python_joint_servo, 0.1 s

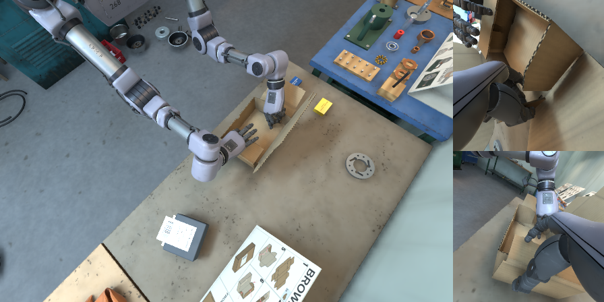R joints 39 -5 65 50 -103 -71, 559 -62 74, -15 26 -96, 2 97 25, 96, tips 13 4 126, 24 86 126, 5 145 110, -19 138 104, -44 120 88. L joints 21 -9 87 13 -76 -91, 606 172 32, 49 27 -83, -20 96 20, 23, tips 12 -40 123, 25 -101 126, 5 -55 118, -12 -42 56, -28 -40 51. Torso joints 457. Base. Camera 783 -271 802, -28 22 -93, 71 70 -5
right.servo_j([0.683, -0.094, 1.137, 0.869, -1.798, -1.233])
right.gripper.move(0.096)
right.move_thumb(0.013, 0.004, 0.126)
right.move_index(0.024, 0.086, 0.126)
right.move_middle(0.005, 0.145, 0.110)
right.move_ring(-0.019, 0.138, 0.104)
right.move_little(-0.044, 0.120, 0.088)
left.servo_j([0.373, -0.155, 1.520, 0.225, -1.332, -1.586])
left.gripper.move(0.023)
left.move_thumb(0.012, -0.040, 0.123)
left.move_index(0.025, -0.101, 0.126)
left.move_middle(0.005, -0.055, 0.118)
left.move_ring(-0.012, -0.042, 0.056)
left.move_little(-0.028, -0.040, 0.051)
torso.move(0.457)
base.move(0.000, 0.000, 0.000)

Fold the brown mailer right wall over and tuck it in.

right.servo_j([0.605, -0.089, 1.267, 0.882, -1.795, -1.120])
right.move_thumb(0.013, 0.005, 0.126)
left.servo_j([0.364, -0.155, 1.512, 0.217, -1.325, -1.579])
left.gripper.move(0.008)
left.move_thumb(0.016, -0.053, 0.119)
left.move_index(0.026, -0.108, 0.123)
left.move_middle(0.005, -0.044, 0.112)
left.move_little(-0.027, -0.039, 0.051)
